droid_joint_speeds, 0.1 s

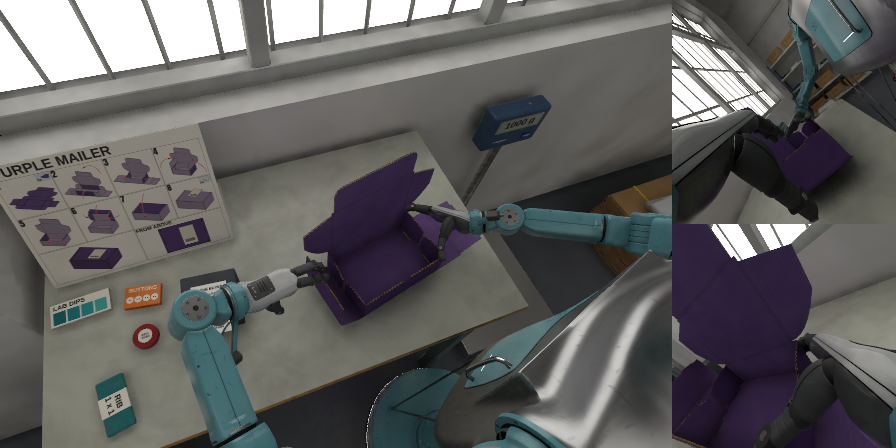R joints 15 43 -45 97 104 -12 17, 437 -98 65, 1 95 -30, 99 -6 -16, 96, tips 17 -37 106, 21 130 107, 4 131 108. L joints 34 40 -19 80 111 -89 -81, 444 226 157, -3 -50 -87, 5 87 -50, 96, tips 15 12 123, 21 -105 125, 4 -105 125. Torso joints 349. Base. Camera 194 362 881, 40 -34 -85, -58 -81 5

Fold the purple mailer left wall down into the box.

[0.00, 0.00, 0.00, 0.00, 0.00, 0.00, 0.00, 0.00, 0.000, 0.000, 0.000, 0.000, 0.000, 0.000, 0.000, 0.000, 0.000, 0.02, -0.06, 0.00, -0.20, 0.03, -0.05, -0.14, 0.15, 0.000, -0.034, -0.009, 0.000, 0.044, 0.001, 0.000, 0.016, -0.003, 0.000, 0.000, 0.000, 0.00]
